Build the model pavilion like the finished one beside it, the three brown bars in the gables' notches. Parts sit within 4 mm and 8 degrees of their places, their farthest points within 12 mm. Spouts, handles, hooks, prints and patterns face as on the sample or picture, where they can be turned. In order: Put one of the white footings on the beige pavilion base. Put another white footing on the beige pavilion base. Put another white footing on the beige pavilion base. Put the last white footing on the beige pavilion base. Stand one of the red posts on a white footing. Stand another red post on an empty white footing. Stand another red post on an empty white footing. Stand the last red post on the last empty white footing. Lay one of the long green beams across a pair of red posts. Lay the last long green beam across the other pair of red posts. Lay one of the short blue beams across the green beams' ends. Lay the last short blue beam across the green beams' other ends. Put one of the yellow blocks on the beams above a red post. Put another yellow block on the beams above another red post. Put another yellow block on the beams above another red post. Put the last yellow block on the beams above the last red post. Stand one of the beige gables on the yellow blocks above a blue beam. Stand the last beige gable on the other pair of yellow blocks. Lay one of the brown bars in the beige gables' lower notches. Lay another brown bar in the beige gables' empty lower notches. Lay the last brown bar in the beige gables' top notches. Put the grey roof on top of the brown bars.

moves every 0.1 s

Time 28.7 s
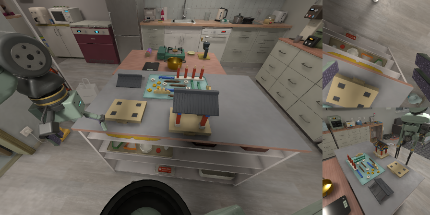C545 R437580301500600500405500470120e416544217

hold
B504500496
B514501484
B528502469
B541503455
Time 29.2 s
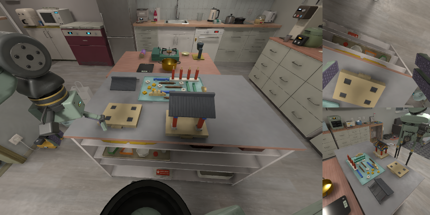C544 R437580301500600500405500470120e417544214

B551504444
B557503436
B560503433
B560503433
B556503437
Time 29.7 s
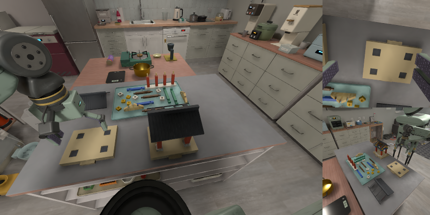C545 R437580301500600500405500470120e417544212

B549502445
B539502456
B526502471
B512501485
hold
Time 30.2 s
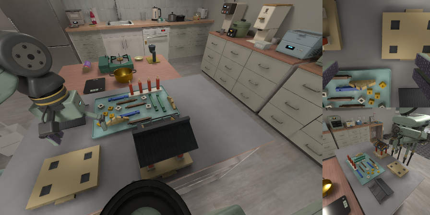C545 R437580301500600499405500470120e416543217

hold
hold
hold
hold
hold
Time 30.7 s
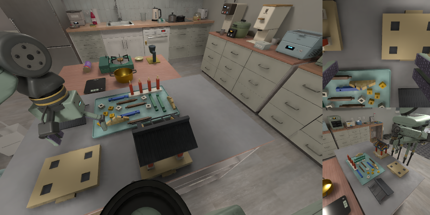C545 R437580301500600500405500470120e416544217

R499497511500498500460
R498495523500496500460
R498498536500493500460e489499538
R498504543500489500460e488502545
R497510550500486500460e494496547
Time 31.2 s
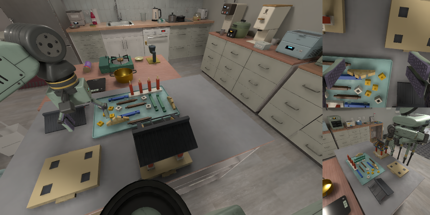C545 R436580318500600499410500457098e413542232

R497514553501484500460e499492546
R497517554501482501460e500495547
R496519553501482501461e496510548
R497521552501482500500e497516549
R497523552501482500500e502511546
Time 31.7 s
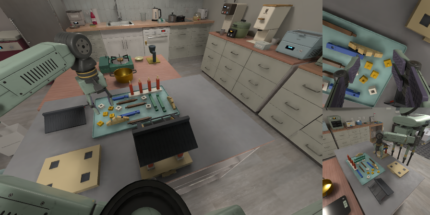C545 R434589344501600499426500433057e411544258

R497524551501483501500
R497526549501484501500
R497528548501486501500
R497528544502489501500
R497527538502491500500
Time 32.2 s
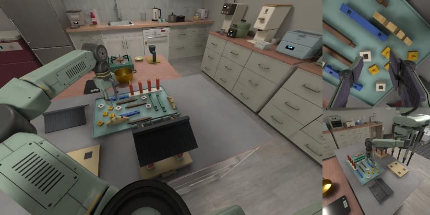C545 R433604372500600499448499414046e416550282

R497525529501494500500
R498523519
R499518511
R499510505
hold
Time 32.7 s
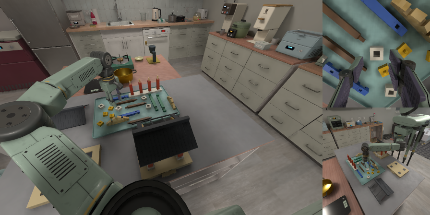C545 R432613380500600500452500413046e419556291

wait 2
R500500500
hold
R500504500
R499512500500499500500
R498519500
